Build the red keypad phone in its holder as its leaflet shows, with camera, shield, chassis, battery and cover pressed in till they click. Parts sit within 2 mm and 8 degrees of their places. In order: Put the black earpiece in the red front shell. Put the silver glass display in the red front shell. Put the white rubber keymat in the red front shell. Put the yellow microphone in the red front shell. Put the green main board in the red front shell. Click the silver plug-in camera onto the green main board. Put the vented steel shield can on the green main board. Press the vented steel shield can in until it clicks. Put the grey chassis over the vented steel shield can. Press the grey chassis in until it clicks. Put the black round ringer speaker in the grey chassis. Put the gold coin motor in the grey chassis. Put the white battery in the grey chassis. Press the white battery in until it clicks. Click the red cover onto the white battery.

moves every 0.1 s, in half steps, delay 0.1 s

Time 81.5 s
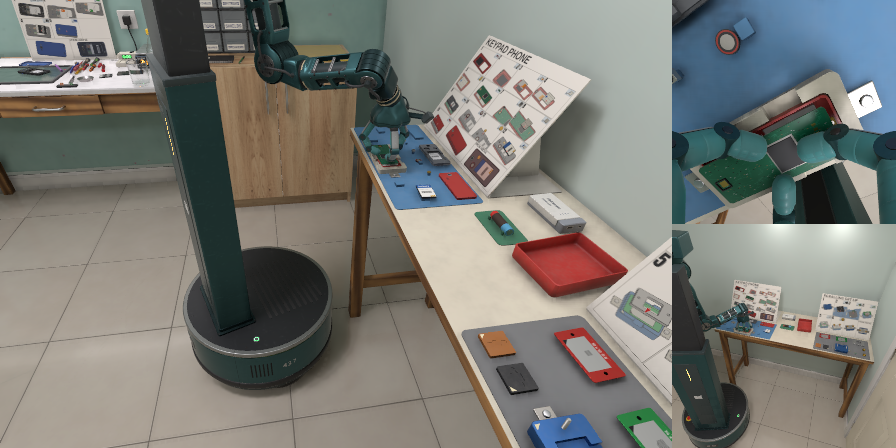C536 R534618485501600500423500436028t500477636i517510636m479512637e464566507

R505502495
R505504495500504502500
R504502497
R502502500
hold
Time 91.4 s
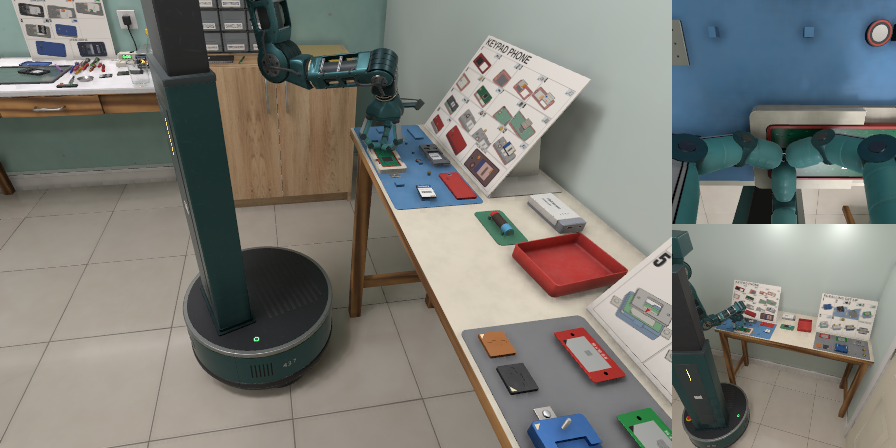C536 R533619498501600500465501406005t500489636i510506636m491505636e466566508

R498504500
R498498500
hold
R500498500
hold
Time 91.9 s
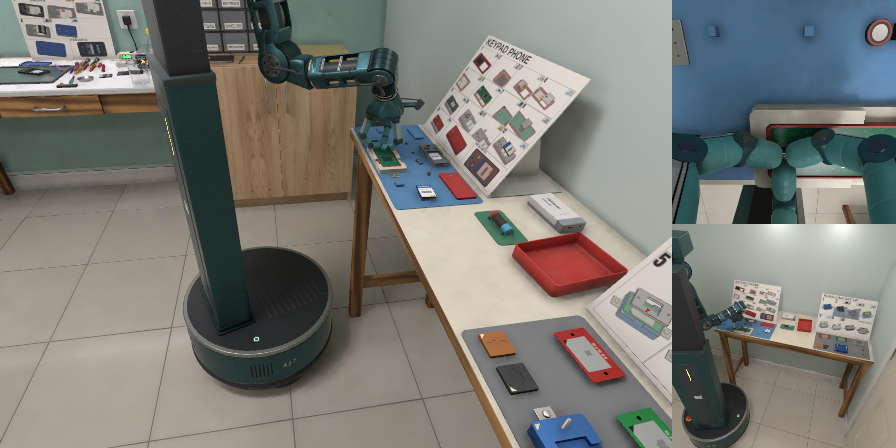C536 R533619498500600500465500406005t500489636i510506637m491505637e466566508

hold
Rt500504497i495498497m503499498
Rt500501499i498499499m501499499
Rt500499500i501500500m499500500
Ri501501500m499501500
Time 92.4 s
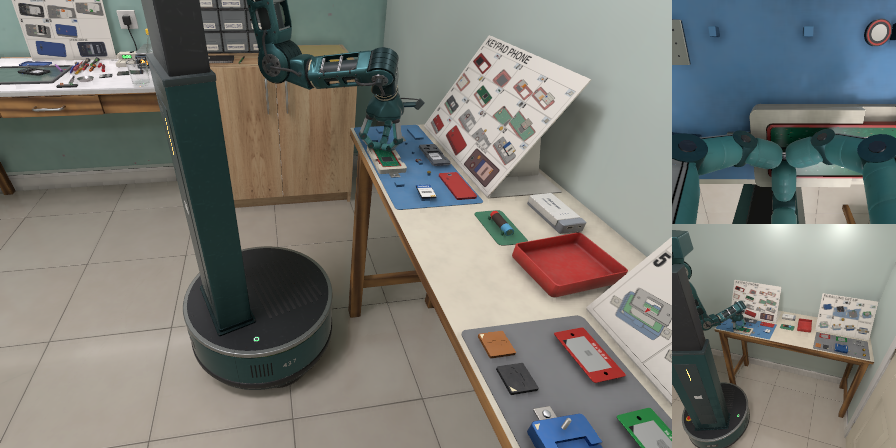C536 R533619498500600500465500406005t500489636i510506637m491505637e466566508

Rt500498500i502501500m498501500
Rt500494500i505503500m494503500
hold
hold
hold
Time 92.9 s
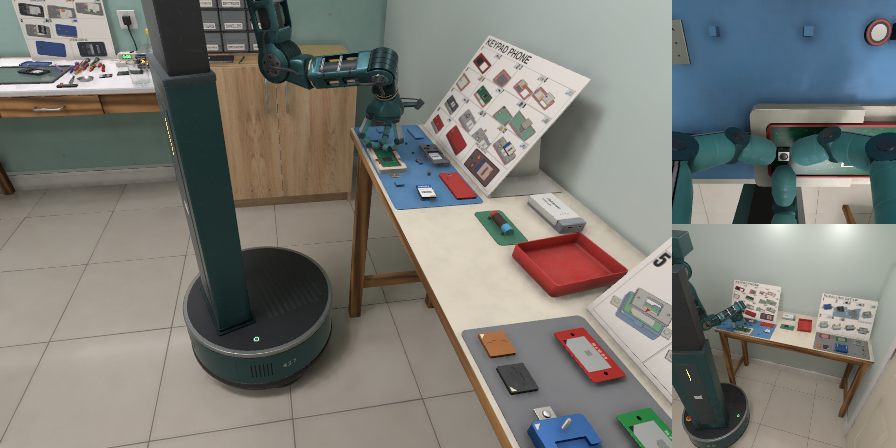C536 R533619498500600500465500406015t500484636i513508637m487508637e466566508

hold
Rt500500501
R500496500
R500494500
R500494500
hold
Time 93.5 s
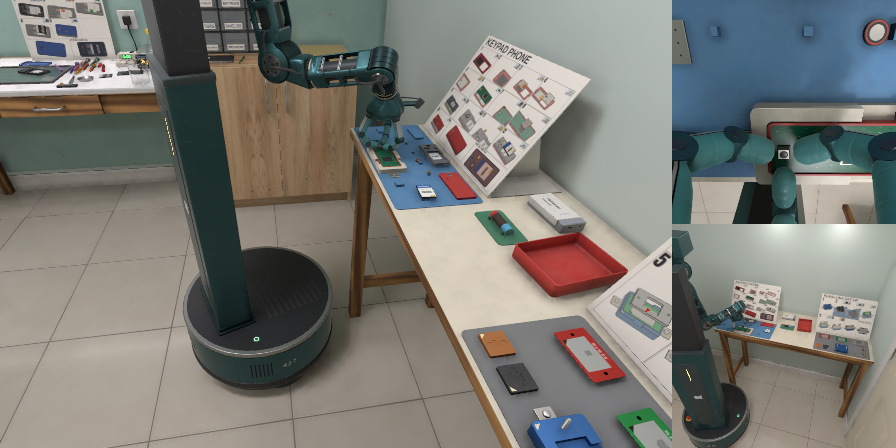C536 R533618498500600500465500406018t500483637i515509637m485509637e466566508

hold
hold
R511478517500496500500t500502499i498499499m502499499
R524460535500492500500t500504498i495497497m505497497
R543466558500490500500t500502499i498499499m502499499
R554486575500490500500t500500501i501500501m500500501
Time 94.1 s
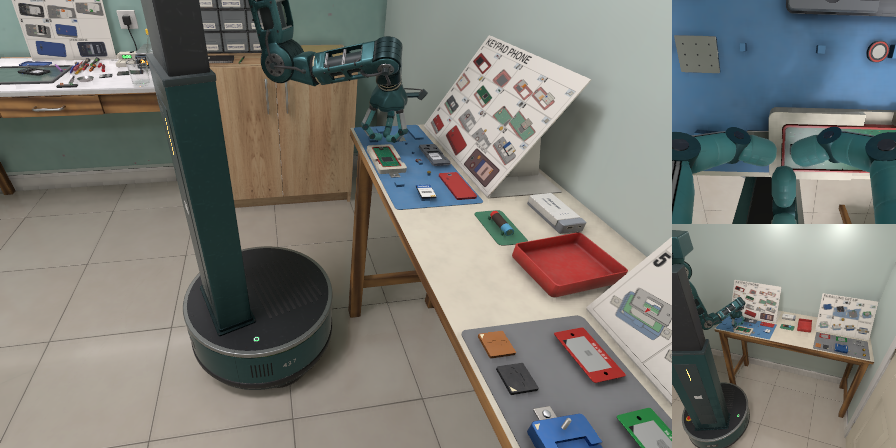C536 R535614501501600500468500405014t500484636i513508636m487508636e468566508

R560498586500490500500
R560500584502490500500t500499501
R549506569502490500500
R536512549502492500500
R518510528
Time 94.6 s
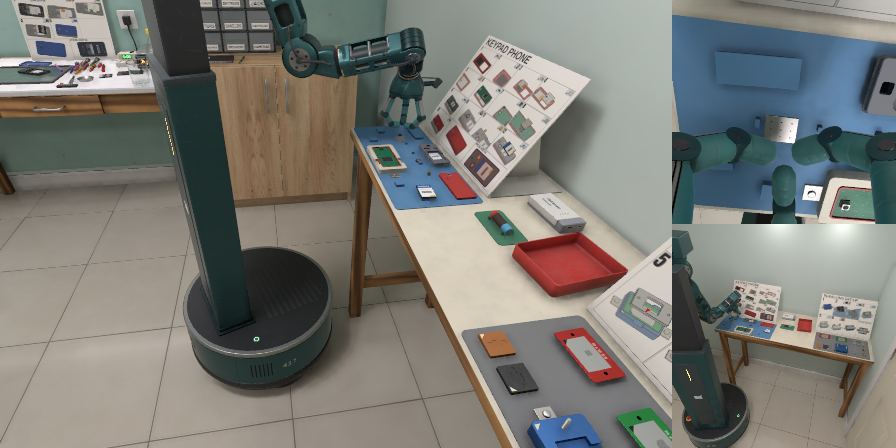C536 R550613522500600500477500403015t500484637i514508637m487508637e480563511

R507504509500498498500
hold
hold
R498500500
hold
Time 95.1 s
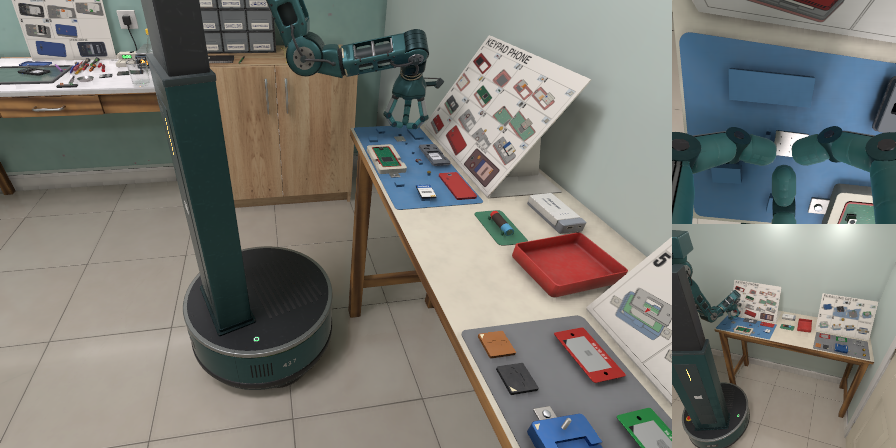C536 R552614524500600500479500402015t500484637i514508637m487508637e482562512

Ri490494502
hold
Ri490494502
Ri494496503
Ri498499504
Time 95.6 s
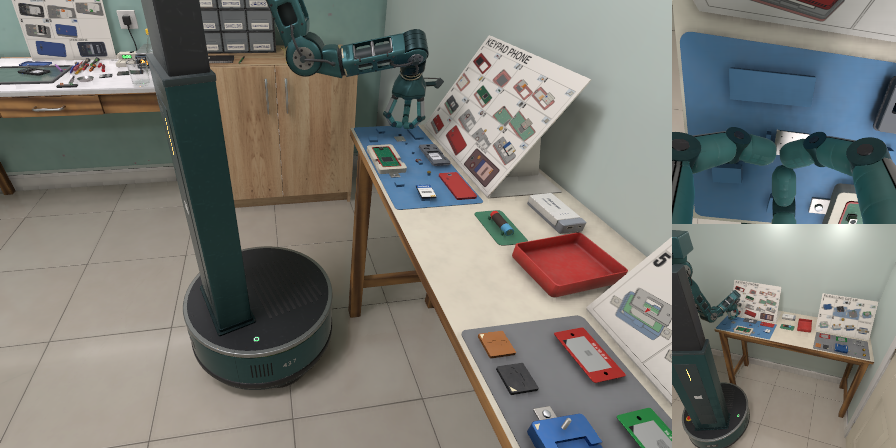C536 R551614524500600500479500402007t500484637i504502640m487508637e482562512

Ri501500506
Ri503502506
Ri505503507
Ri506503507
hold
hold
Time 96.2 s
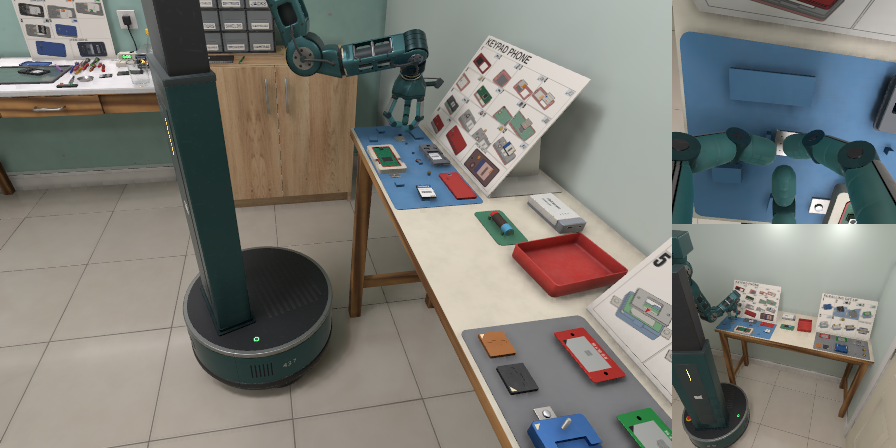C536 R551614524500600500479500402010t500484637i508505650m487508637e482562512

R502506500
R502514500
R502518500
R500516500
R500514500
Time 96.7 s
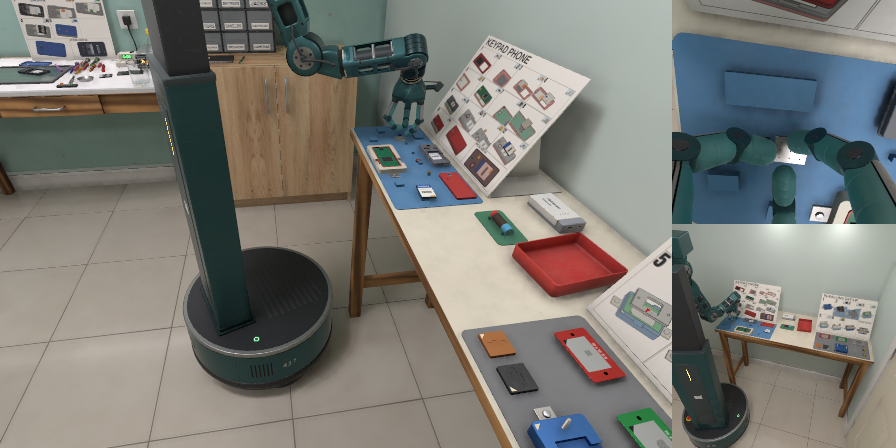C536 R552616524500600500479500402012t500484637i510506653m487508637e482562512

R500510500
R500506500
hold
R494502499
R490502500i501501500
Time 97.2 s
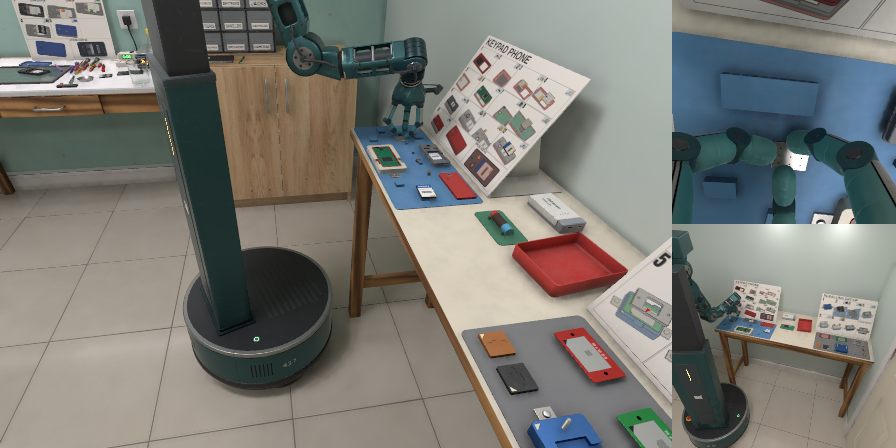C536 R552618524501600500479500402012t500484637i510506653m487508637e482562512

R488502498
R486502498i502501500
R486502498
R488502498
R492500499
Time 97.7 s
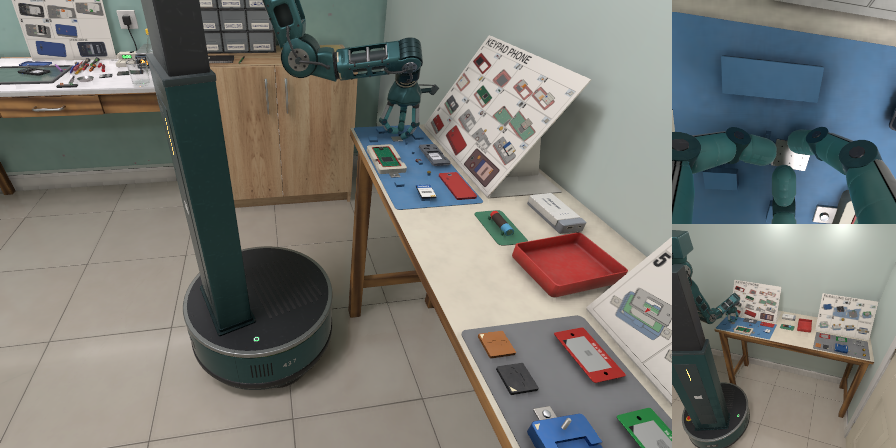C536 R549618523501600500479500402013t500484637i511506652m487508637e479563512

Ri500500501
R500496500i499499502
R502490500i498499502
R502486500i498499501
R502486500i499499499
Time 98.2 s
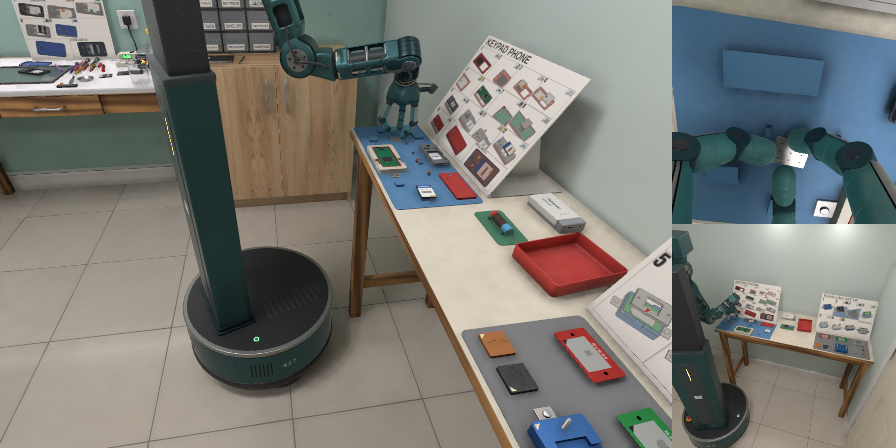C536 R548617523500600500479500402013t500484637i511506654m487508637e478563512

hold
Ri501500499
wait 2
R497498496500490500500t500499500i506504487m498501500
R493498493500480500500t500493500i510506485m494504500
R493500491500474500500t500488500i516509489m489506500
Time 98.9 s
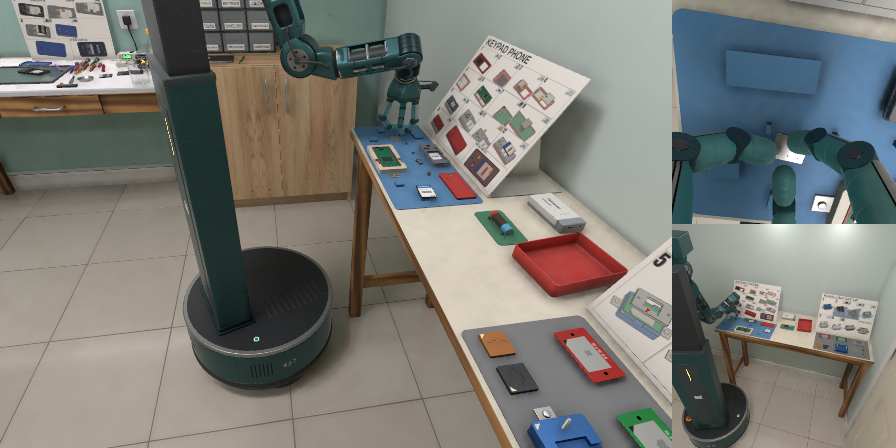C536 R548616523500600500481500402012t500484637i510506650m486508637e479563512

R493500491500474500500i511507494
R493500491500476500500
R493500491500478502500
R495500493500484502500
hold
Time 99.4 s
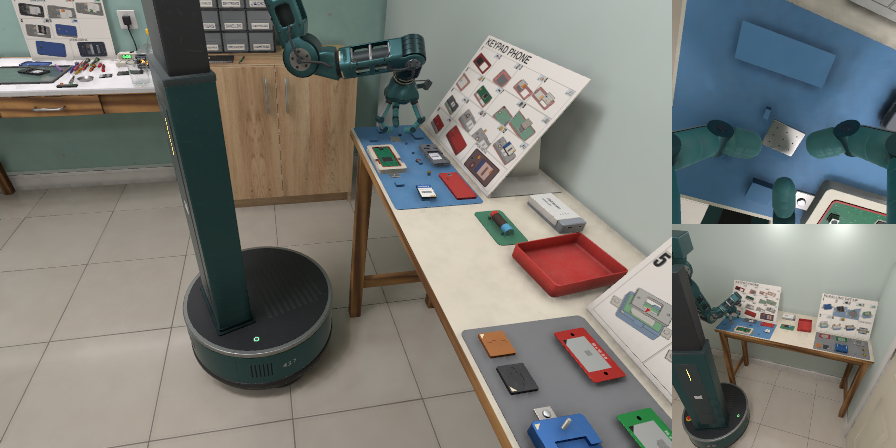C536 R546615521500600500503500400039t500472637i524514637m476514637e481563511

R500500500
hold
hold
R500518500
R500534500
R500536500
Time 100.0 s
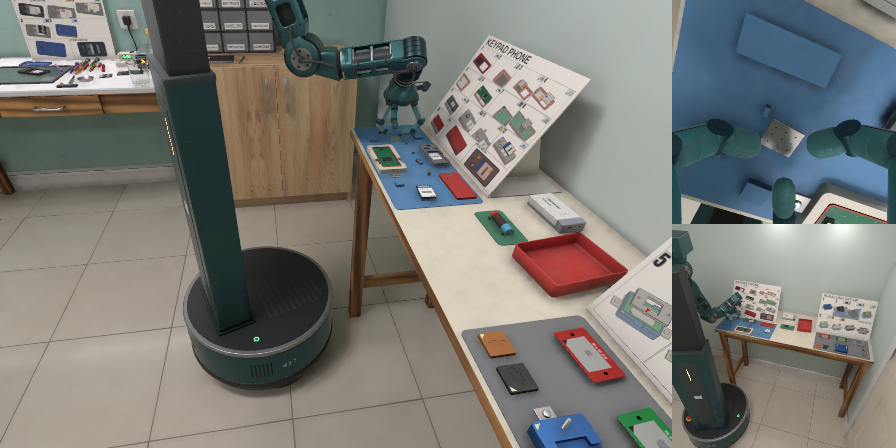C536 R546618520500600500506500400039t500472637i524514637m476514637e481562510

R500526500
hold
hold
R500500500
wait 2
Rt500506500i495497500m505497500
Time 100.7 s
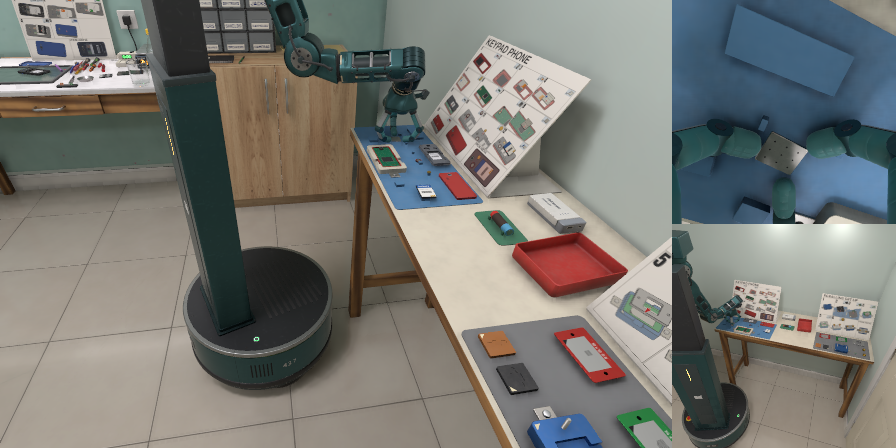C536 R546622520500600500506500400039t500472637i524514637m476514637e481562510

hold
Rt500506500
Rt500503500i495497500m505497500
Rt500500498i497498498m503498498
Rt500502497i495497496m505497496
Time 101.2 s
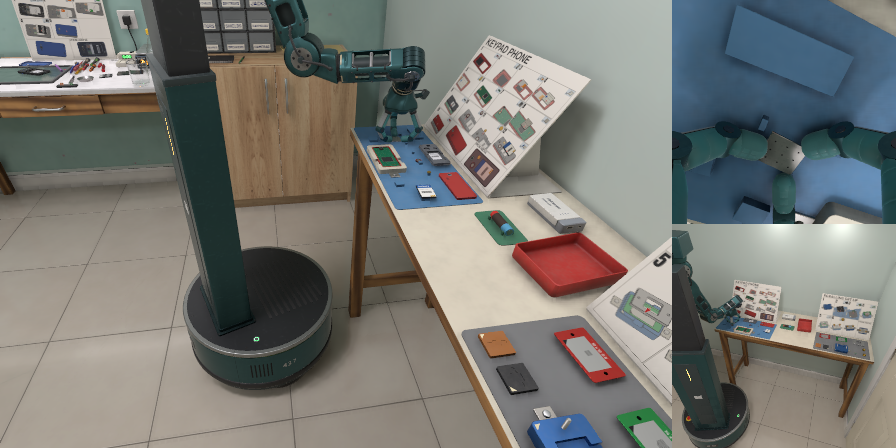C536 R546622520500600500506500400031t500477638i521512638m479512638e481562510

hold
hold
Rt500502499
hold
hold
R500492500
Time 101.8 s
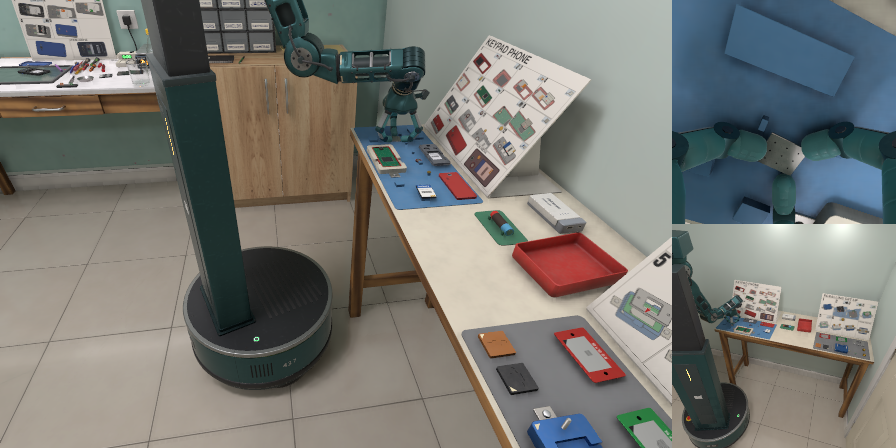C536 R546622520500600500506500400031t500477636i520512637m479512637e481562510

R500482500500502500500
R499476496500514500500
R496476488500528500500
R493474483500536500500
R492474477500538500500
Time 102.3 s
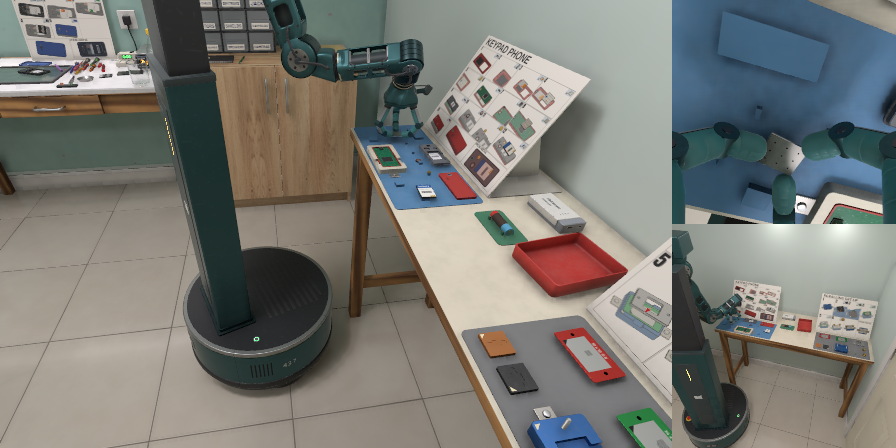C536 R545618519500600500493500400031t500477636i520512637m479512637e479563510

R491480471500538500500
R491490465498536500500
R490496463498536500500
R490500461498536500500
R490500461500536500500
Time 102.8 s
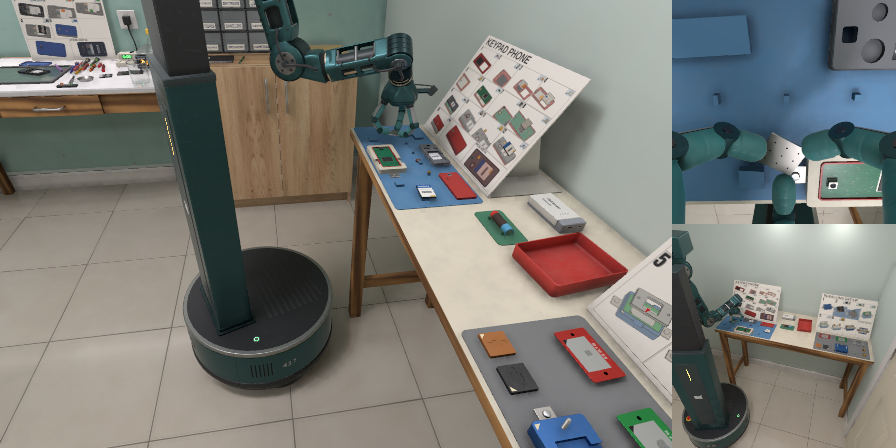C536 R543614511500600500461500408031t500477636i520512637m479512637e473565509

R488500461500536500500
R490500463498536500500
R490502463498538502500
R490500463500538500500
R490500461500536500500
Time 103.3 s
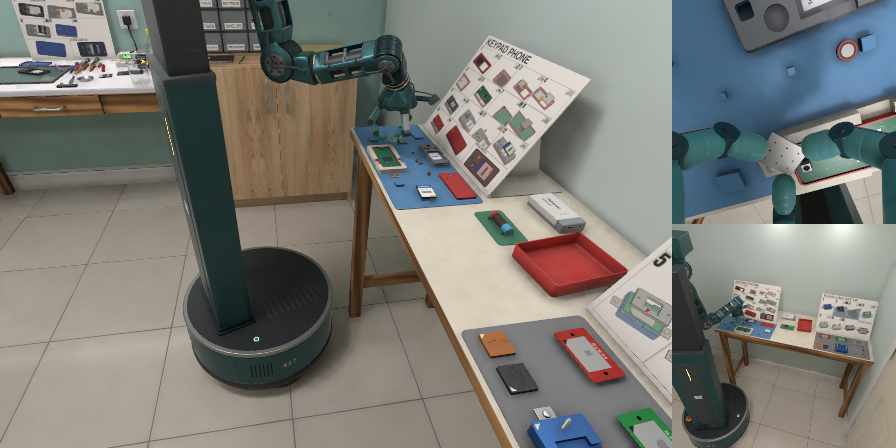C536 R540614501499600500433499426031t500477636i520512637m479512637e468566509

R488500461498536500500
R490500461498536500500
R490500463498536500500
R490500463498536500500
R489506465498536500500
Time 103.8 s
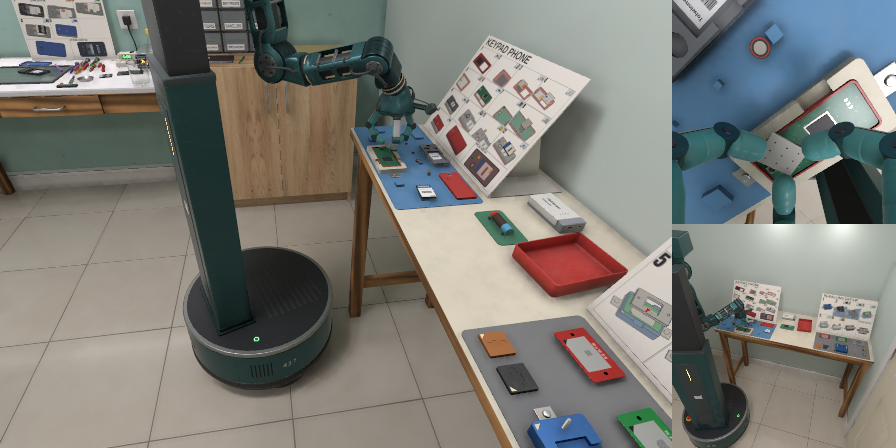C536 R537614491499600500413499452031t500477636i520512637m479512637e464566509

R491512465500536500500
R492514473500536500500
R495514481498534500500
R496514490498522500500t500501500
R500512498
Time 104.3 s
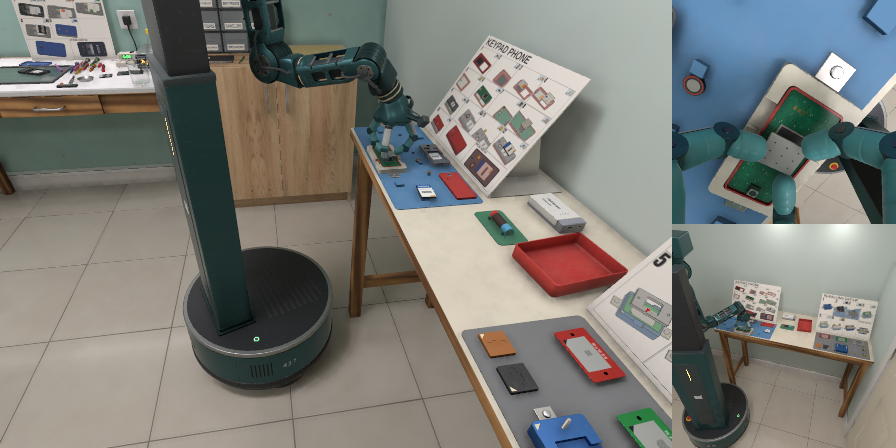C536 R535617484499600500402499481031t500477636i520512637m479512637e461567510

hold
hold
R500500500
Rm506496496
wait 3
R498502498
R497504496
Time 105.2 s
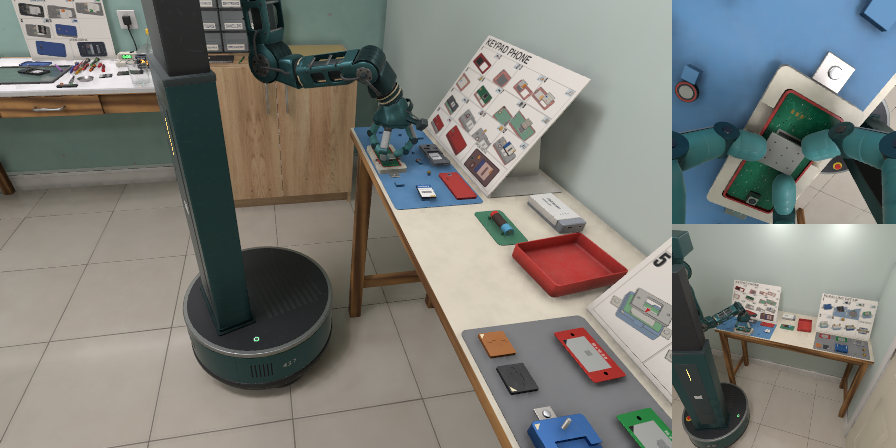C536 R535618484499600500402499482031t500477636i520512637m479512637e460567510

R495504495
R497502496
hold
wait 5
R500498498
R500496498m505496497
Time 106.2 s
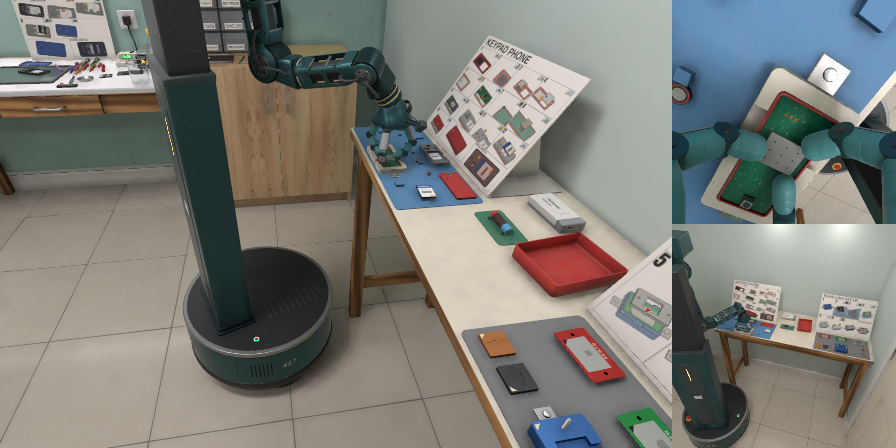C536 R535619483499600500402499482031t500476637i520512637m479512637e460567510

hold
hold
R500502502m505496496
R501504504m505496496
Rm505496497
Rm505496497
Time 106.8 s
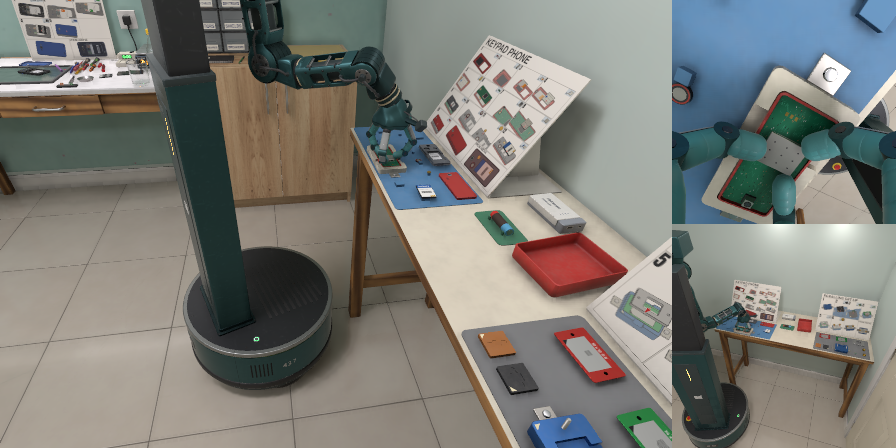C536 R535619483499600500402499482031t500476637i520512637m479512636e460567510

Rm505496497
Rm505496497
Rm505496497
Rm505496497
Rm505496497
Rm505496497
Rm505496497
Rm505496497
Rm505496497
R498498502500502500500m505496497
R499496504500504500500i495496497m505496497
Rm505496497
Rm505496497
R502502498500498500500m505496497
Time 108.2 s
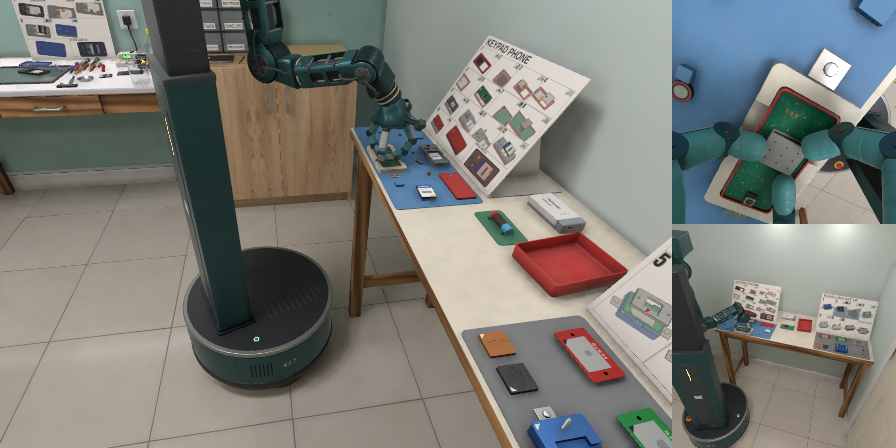C536 R535618484499600500401499484031t500476637i520512637m479512636e459567511

R501504496500494500500m505496497
Rm505496497
Rm505496497
Rm505496497
Rm505496497
Rm505496497
Rm505496497
Rm505496497
Rm505496497
Rm505496497
Rm505496497
Ri496497498m504497498
Rt500501500i499499499m501499499
Rt500499500i501500500m499500500
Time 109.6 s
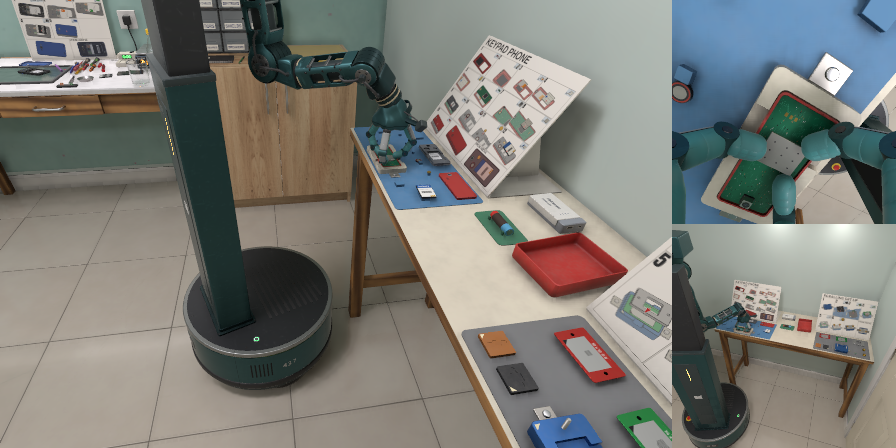C536 R535619483499600500402499481031t500476637i520512637m479512636e460567510

Rt500498500i501501500m499501500
Rt500497500i502501500m498501500
Rt500497500i503502500m498501500
hold
hold
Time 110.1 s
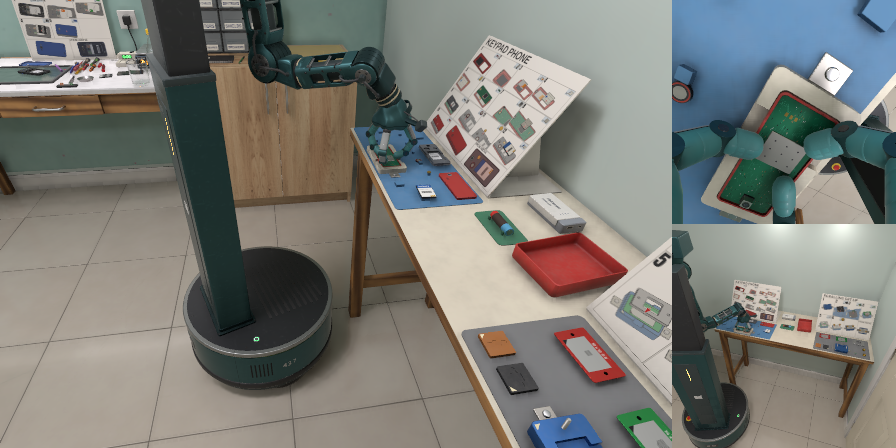C536 R535619483499600500402499481035t500474637i522513637m478513636e460567510

hold
R500496500
R500494500
R500494500
hold
hold
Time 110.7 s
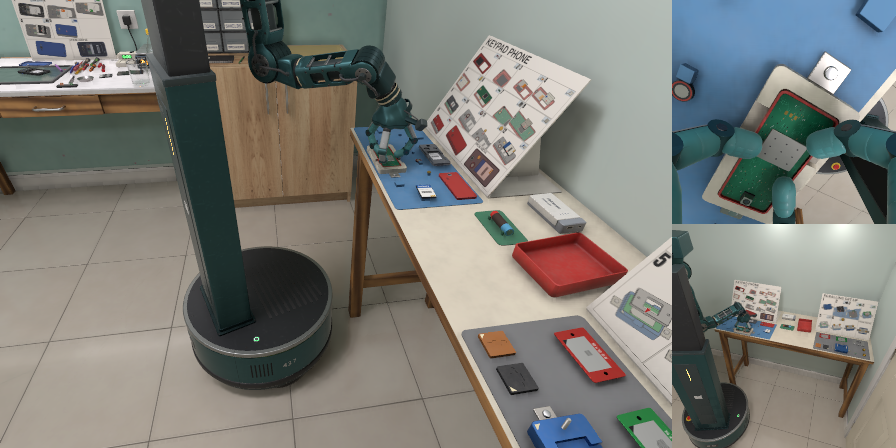C536 R535618483499600500402499481038t500473637i524514637m477513636e460567510

hold
R502500500500502500500t500506500i495497500m504497500
hold
R502502502502502498500t500506500
R502502502501502496500t500503500i495497500m504497500
R500504500500502498500t500503500
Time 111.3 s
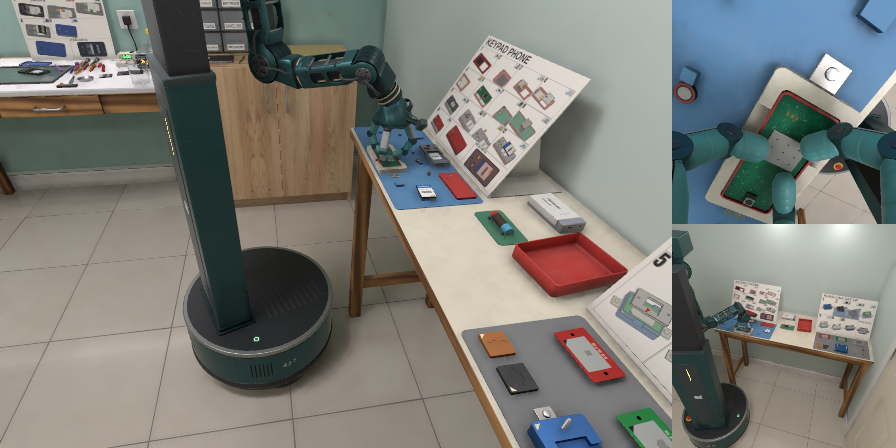C536 R535618483500600500402500483027t500479637i519511637m481511636e460567510

R500506500t500501499i496498498m504498498
R500508500t500508494i488493491m512493491
R500508500t500501499i497498499m502499499
R500508500t500505497i492496496m507496496
R500508500t500497503i506504505m494503505
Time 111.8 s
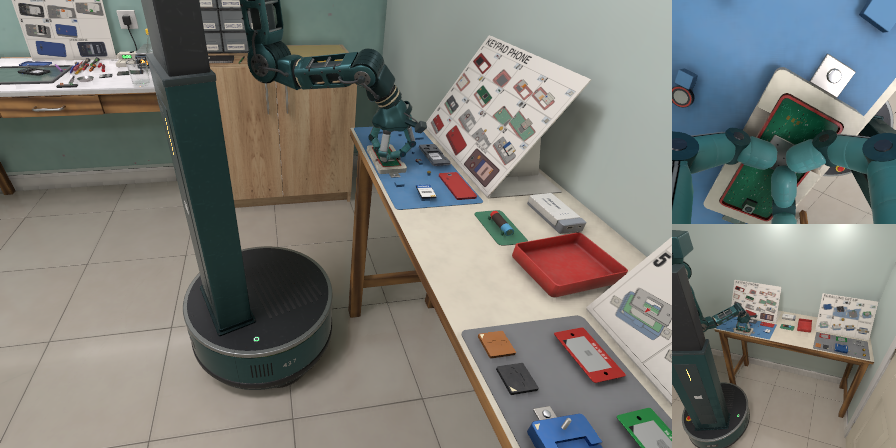C536 R535620483500600500401500483009t500485633i510506632m490506632e459567511

R500508500t500496504i507504504
R498510500t500495505i509505505m493504505
R498516500t500494505i508505505m493504505
R498518500t500494505i508505505m492504505
Rt500493506i508505506m492505506
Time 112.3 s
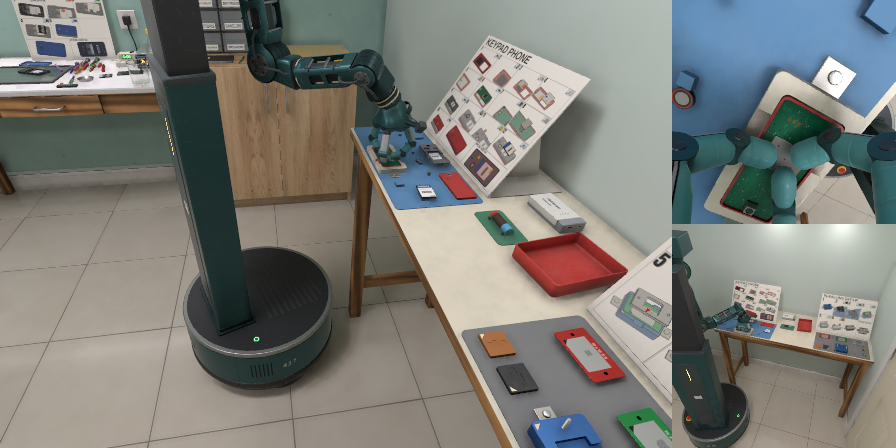C536 R536620483501600500401501483013t500485634i513507633m488507633e459567511

Rt500493506i508505506m491505506
R496512503t500492506m491505507
R496508503t500492506i508504506
R496504503t500492506
R496500503m492504506
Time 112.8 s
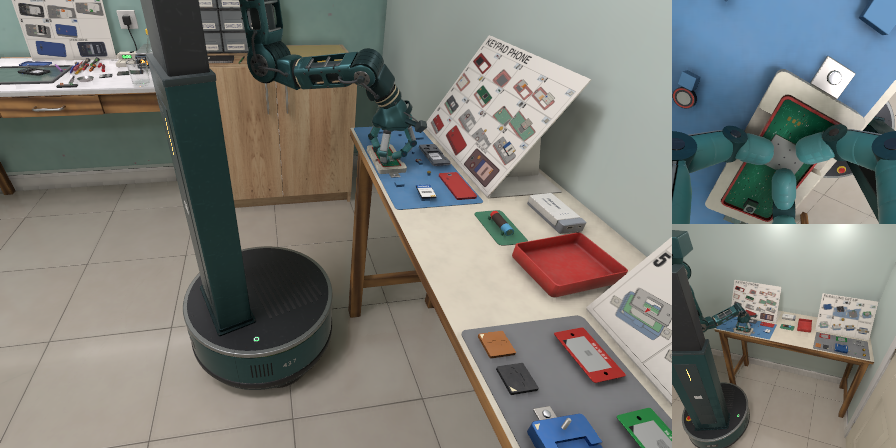C536 R536619483501600500401501483020t500482636i516510636m485509636e459567511

Ri505503504
Rt500496502i503502502
Rt500497501i497498498m497502502
Rt500498501i495497497
Rt500495500i498499497m495503501
R500500500t500489500i505503498m489506501
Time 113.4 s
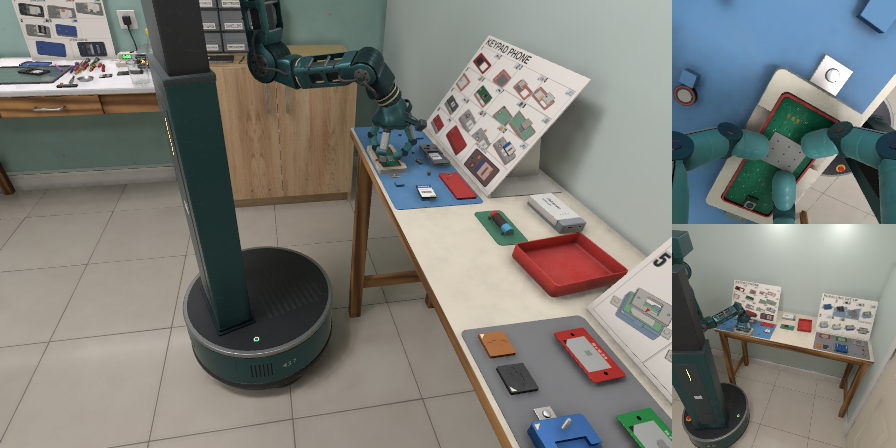C536 R535619483500600500401500483028t500478639i520511639m481511639e459567511

R502492502t500482500i511506499m483510501
R511468504t500481505i515508507m477513507
R526446510t500486512i512507513m486508513
R556448520t500493512i511506513
R583466528i507504509m500500507
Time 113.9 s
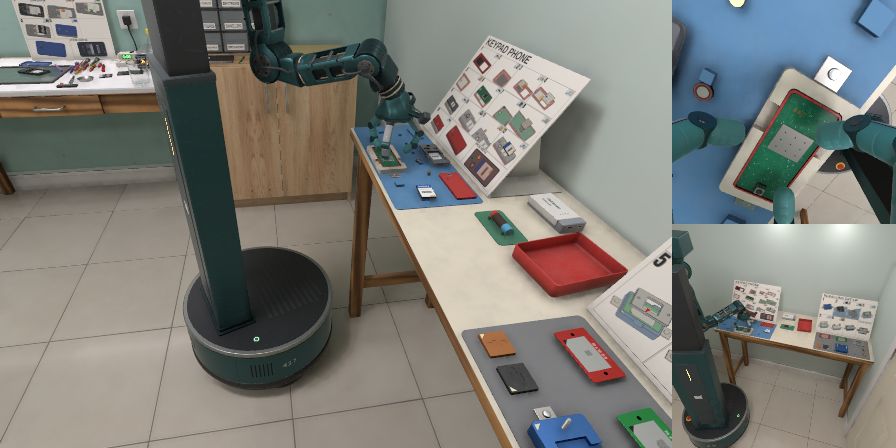C536 R537614484500600500401500483064t500459641i531518641m462522643e462567510

R600486533t500501503i504502504m502499502
R602496533
R585506529t500499500m501499500
R564508522
R532508511
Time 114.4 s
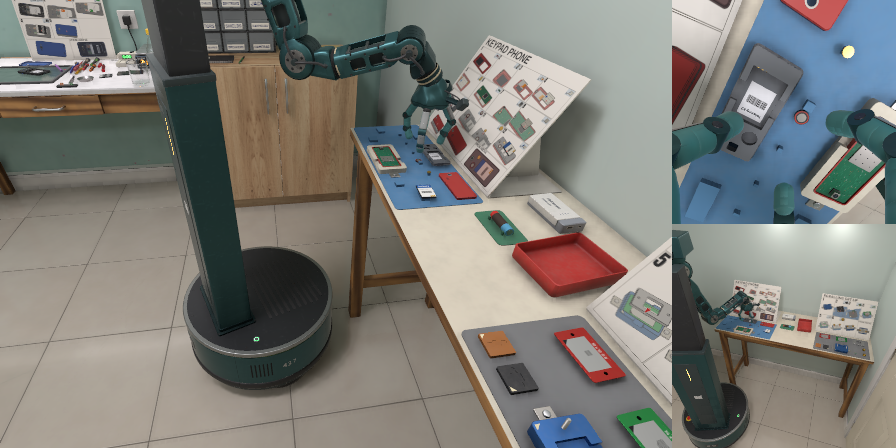C536 R561609492499600500401499483076t500455652i540523653m459524652e481562506

R511502504
hold
hold
R500518498
R502534498
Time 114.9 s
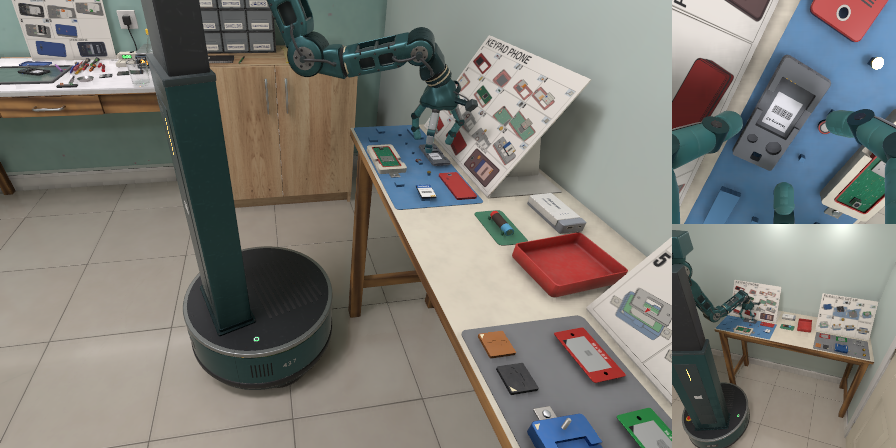C536 R565610493500600500401500483076t500454652i540523653m459523652e484561506

R500536500
R500526500
R500514500
hold
hold
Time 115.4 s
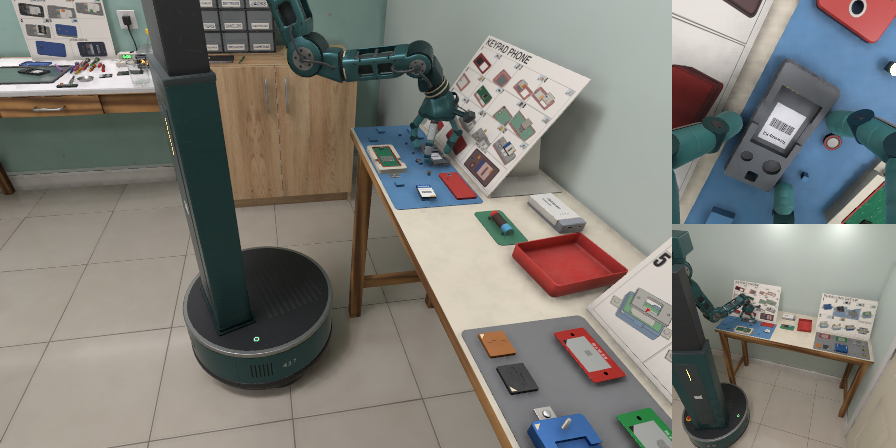C536 R565617493500600500401500483076t500454652i540523653m459523652e484561506

Rt500509500i493496500m506496500
Rt500504503i497498502m503498502
Rt500504503i497498502m503498502
Rt500504502i497498501m503498501
Rt500508501i495497501m504497501
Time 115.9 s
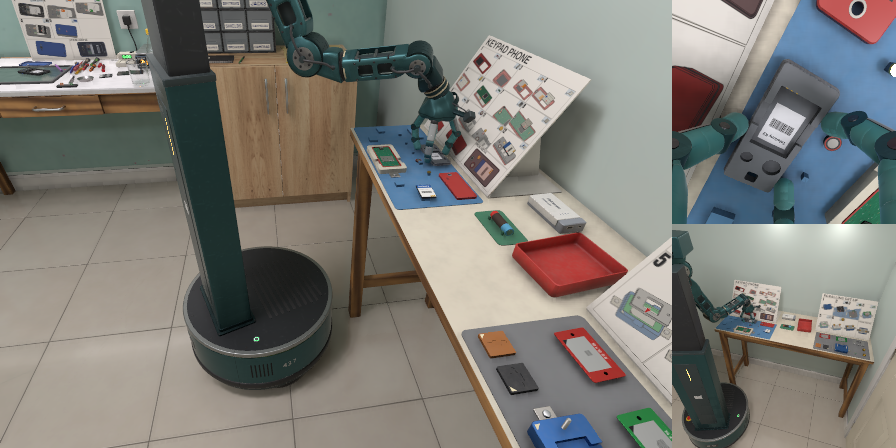C536 R565617493500600500401500483068t500459655i537521654m463522654e484561506

Rt500510499i495497500m505497500
Ri495497500m504498501
Ri494496500m505497501
hold
Rm505497500
hold
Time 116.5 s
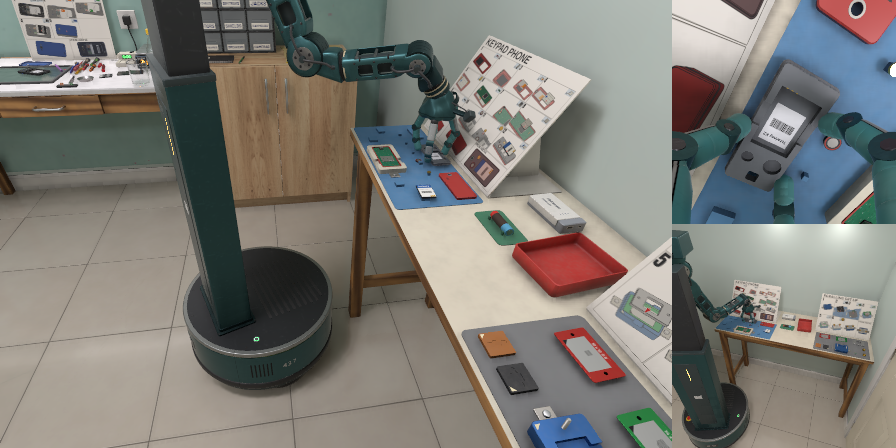C536 R565616493500600500401500483064t500461656i535520656m464521656e484561506

hold
R500494500
R496484501
R477468497
R452460493
R423470488
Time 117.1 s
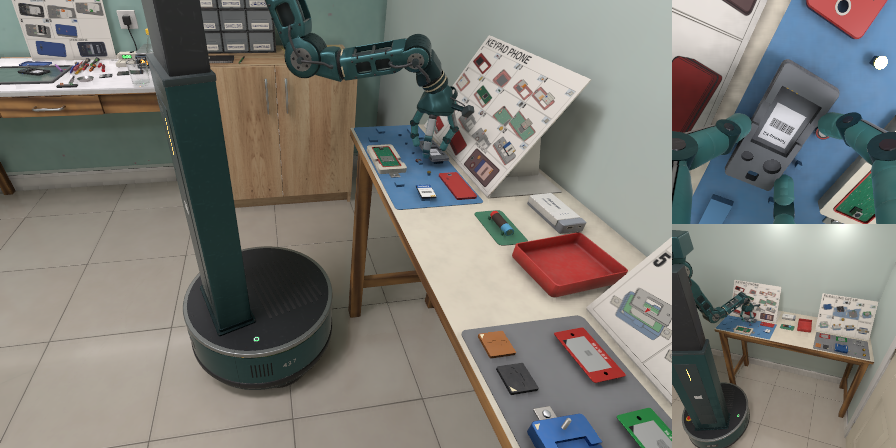C536 R562612493500600500401500483064t500461656i535520656m464521656e482562506

R403488485500502502500
R390500485
R392502484
R411510487
R438518489
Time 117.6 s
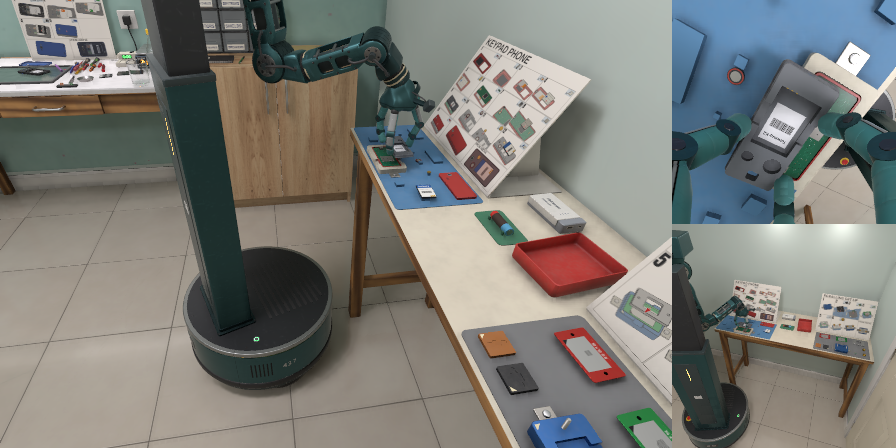C536 R537609489500600500401500484064t500461656i535520656m464521656e462567510

R467520495500500502500
R490516498
hold
hold
R500500500
